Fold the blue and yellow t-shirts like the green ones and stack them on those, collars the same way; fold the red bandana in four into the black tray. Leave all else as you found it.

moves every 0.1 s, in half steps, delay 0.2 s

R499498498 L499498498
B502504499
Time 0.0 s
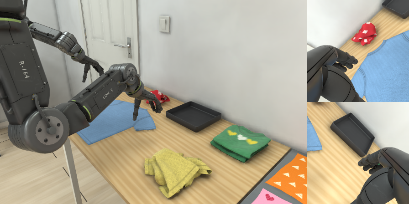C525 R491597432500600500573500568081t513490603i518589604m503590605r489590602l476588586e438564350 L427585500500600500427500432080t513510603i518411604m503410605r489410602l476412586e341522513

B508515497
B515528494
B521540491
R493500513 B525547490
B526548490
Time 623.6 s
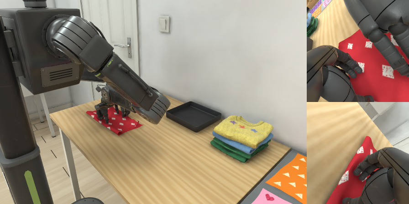C525 R436636490505600505432500573040t512513604i518565605m503565605r489566602l477567592e497582415 L455636506500600500432500573040t513487604i517434605m504434605r489434602l477433591e368581526

hold
Rt500502500i500498500m500498500r500498500l500498500 Lt500498500i500502500m500502500r500502500l500502500
Rt501509499i500496500r500494500l500494500 Lt500491499i500505499r500506500l500505500
Rt501518497i500491499m500495499 Lt501481496i500510498m500504499
Rt502522495i500489498m500494498r500495500l500495500 Lt502475494i500513498m500506499r500505500l500505500
Ri500490498m500493498r500496500l500496500 Lm500507499r500504500l500504500
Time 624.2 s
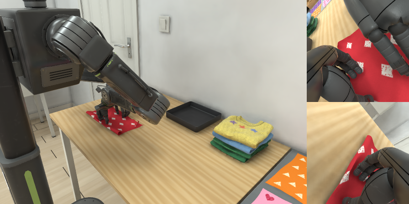C525 R436637490505600505432500573037t513515604i517564605m503564605r489564602l477565592e497582415 L455637506500600500432500573036t513485604i517436605m504436605r489436602l477435591e368581526

Rt500506499m500495500r500495500l500495500 Lt499512503i500495502m500500501r500498500l500499500
Rt499498502i500499501r500495500l500495500
Rt499493503i500502501r500496500l500496500 Lr500497500
Ri500502501m500499500r500496500l500496500
Rt499485503i500508502m500506501r500508500l500508500 Li500498500
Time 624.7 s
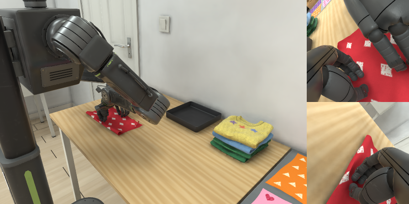C525 R436637490505600505432500573008t514534601i517553603m503556604r489556602l477557592e497582415 L455637506500600500432500573021t513475603i517442605m504440605r489439602l476438592e368581526

Rt499487502i500507501m500506501 Li500498500
Rl500508500
Ri500505500
hold
Lt500501500
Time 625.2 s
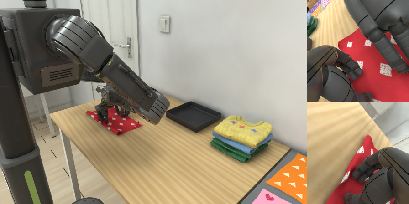C525 R436637490505600505432500573029t512519604i517560605m503561605r489562602l477563592e497582415 L455637506500600500432500573031t513482604i517438605m504439605r489438602l476437591e368581526

Ri500502500 Li501499499
Lm499499500
Rt500502500i501500500m500498500r500499500l500499500 L499498498t500499500i500501500m499501500r500502500l500502500
R499494498t500505500i500496500m500495500r500496500l500496500 L499492498t500495500i500503500m500504500r500505500l500506500
R499486498m500495500 L499486498r500505500
R499480498t500504500i500496500m500495500r500496500l500495500 L499480498i500504500m500505500r500505500l500506500
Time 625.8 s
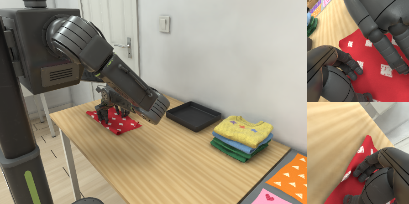C525 R436637490505600505432500573031t512518604i518562605m503561605r489562602l477563592e497582415 L455637506500600500432500573031t513482604i518438605m503439605r489439602l476438591e368581526

R499478498t500504500i500496500m500495500r500496500l500495500 L499478498t500496500i500503500m500505500r500506500l500505500
R501476497t500504500i500496500m500495500r500496500l500495500 L499476498t500496500i500503500r500505500l500505500
R501476497t500504500i500496500m500495500r500496500l500494500 L499476498i500504500m500505500r500506500l501505500
R501476497t500504500i500496500m500494500r500496500l500494500 L499476498t500496500m500505500r500506500l501505500
R499476498t500504500i500496500m500494500r500496500l500494500 L499476498t500496500i500504500m500505500r500506500l500505500
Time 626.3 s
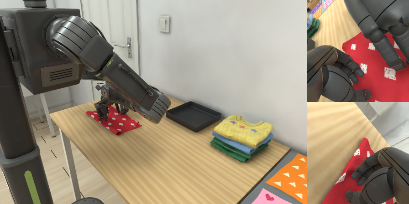C525 R436633490505600505432500573017t513525604i518555605m503553605r489556602l476556592e498582415 L455633506500600500432500573018t513476604i518443605m503446605r489447602l476447592e368580527

R499482498t500504500i500496500m500494500r500496500l501494500 L501480497t500496500i500504500m500505500r500506500l500505500
Rt500504500i500496500m500494500r500496500l501494500 Lt500496500i500504500m500505500r500506500l500505500
Rt500504500i500496500m500495499r500496500l500494500 Lt500496500i500504500m500505500l500504500
Rt500504500i500496500r500496500 L499498498t500496500i500504500m500505500l500503500
R499498498t500504500i500495500m500498500r500496500 Lt500495500i500504500m500504500
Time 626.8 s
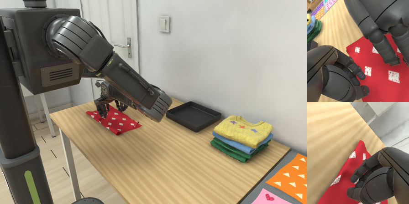C525 R436630490505600505432500573006t513530604i518550605m503545606r489550602l477547592e499580415 L455630506500600500432500573008t513471604i518449605m503453605r489455603l477453592e368579528

Rt500505500i500495500r500495500 Lt500495500i500504500
Rt499500500i500499500m500505500r500501500l500504500 Lt499500500i499500500m500495500r500494500l500497500
R499500498t500492500i500508500m500511500r500508500l500510500 L499500498t500509500i500493500m500489500r500487501l500490500
R499502498t500486500i500512500m500517501r500510500l501513500 L499502498t500515500i500487500m500487500r500485500l500486500
R499504498t500482500i500517500m500517500r500513500l500518500 L499504498t500519500i500483500m500486500r500484500l500482500
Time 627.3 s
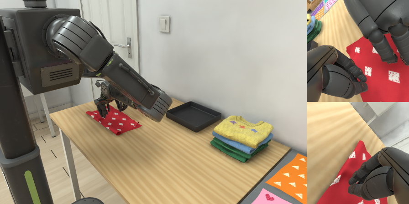C525 R436630490505600505432500573000t512534605i518545605m503544605r489545602l476545592e499580415 L455630506500600500432500573000t513466605i517453605m503456605r489455602l477455592e368579528

R499506498t500485500i500515500m500514500r500514500l500515500 L499506498t500515500i500487500m500486500l500487501
R499506498l500510500 L499506498i500492500m500489500r500491499l500490500
R499506498r500507500l500505499 L499506498
R499506498t500498500 L499504498
R499506498 L499504498r500499500
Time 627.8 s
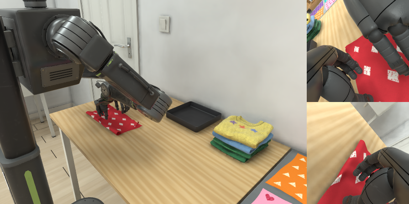C525 R436630490505600505432500573036t512515605i518564605m503564605r489563602l476565592e499581415 L455631506500600500432500573037t513486605i518435605m503437605r489437603l476435592e368579528

R499506498 L499504498
L499506498
R499506498 L499508498
R499510498 L499510498
R499512498 L499512498
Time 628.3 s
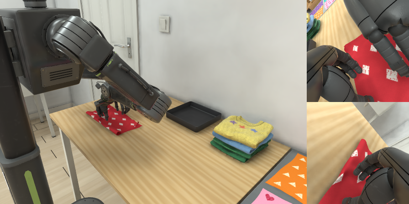C525 R436632490505600505432500573040t512513605i518566605m503565606r489566602l476567591e498581415 L455632506500600500432500573040t513487605i518435605m503434605r489434602l476433592e368579527

R499514498 L499512498
R499514498 L499512498
R499514498 L499512498
R499512498 L499512498
R499510498 L499512498
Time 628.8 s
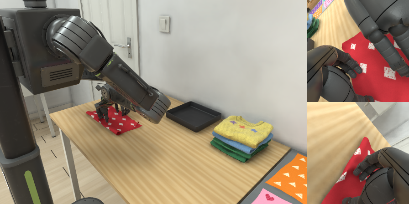C525 R436635490505600505432500573040t512513605i518566605m503565606r489566602l476567591e498582415 L455634506500600500432500573040t513487605i518435605m503434605r489434602l476433592e368580527

R499508498 L499510498
R499508498 L499508498
R499506498 L499506498
hold
hold
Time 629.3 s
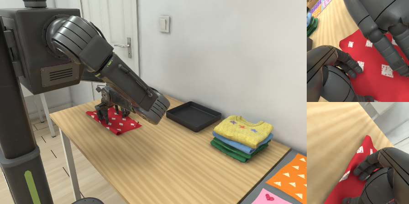C525 R436637490505600505432500573040t512513605i518566605m503565606r489566602l476567591e497582415 L455637506500600500432500573040t513487605i518435605m503434605r489434602l476433592e368581526

hold
Rt500503500i500499500m500499500r500497500l501497500 Lt500497500i500501500r500504500l500503500
Rt501509499i500496500m500498500r500494500l501494500 Lt501488498i500506499m500503499r500506500l500505500
Rt501514498i500493499m500496499 Lt501479496i500510499m500505499
Rt501514497i500492499m500496499r500495500l500496500 Lt502478494i500511498m500507499r500504500l500504500
Rt501513497i500491499m500494499r500496500l500496500 Lt501482495i500510498m500507499r500504500l500504500
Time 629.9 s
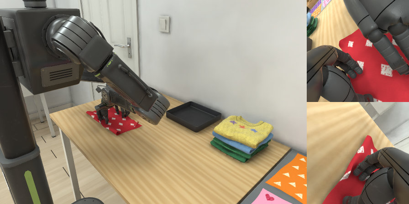C525 R436637490505600505432500573034t513517604i518564605m503564605r489562602l477563591e497582415 L455637506500600500432500573032t513482604i518438605m503435605r489438602l476436592e368581526

Rt500505499i500495500r500496500l500496500 Lt500493498i500506499r500505500l500505500
Rt500503500i500496500m500496500r500496500l500496500 Lt500500501i500502500m500503500
Rt500499501r500496500l500496500 Lt499508503i500497501m500500501r500501500l500501500
Rt500498501i500499500l500496500 Lt499515504i500493502m500498501r500497500l501497500
Rt499497501m500499500r500497500 Lt499516504i500492502m500497501r500496500l501496500
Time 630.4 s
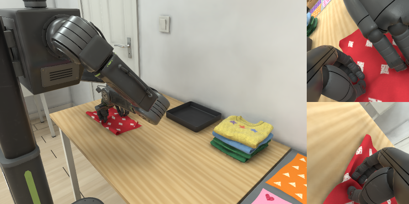C525 R436637490505600505432500573013t514530602i518555605m503557604r489556602l477558591e497582415 L455637506500600500432500573005t514464600i518449603m503443604r489444602l476442592e368581526

Rt499497501l500497500
Rt499497501i500501500r500498500 Lr500498500
Rr500499500l500499500 Lt500501501i500501501m500501501r500501500l500501500
Rt500497501r500502500l500502500 Lt500499500i500499500m500499500r500501500l499500500
Rt500495501i500502501m500501501r500505500l500505500 Lt500494499i500502499m500501500r500506500l500506500
Rt500495501r500506500l500506500 Lt501488497i500505498m500502499r500506500l500506500
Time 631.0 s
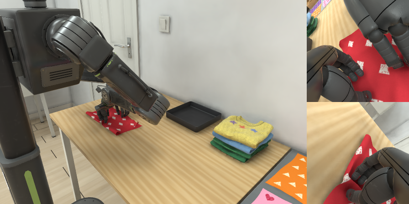C525 R436637490505600505432500573016t513527604i518555605m503556605r489552602l477553591e497582415 L455637506500600500432500573026t513479604i518441605m503441605r489440602l477439592e368581526

Rt500498501i500500501m500499501r500502500l500503500 Lt501483495i500509498m500504499
Rt500499500 Lt502479492i500511497m500506498
Rt500501500m500499500r500497500l500497500 Lt502482493i499510498m500506499
Rt501510498i500495499m500497499r500494500l500493500 Li499507498m500505499r500501500l500502500
Rt502518494i500491497m500495498r500494500 Lt498517506i500495502m500499502r500499500l500499500
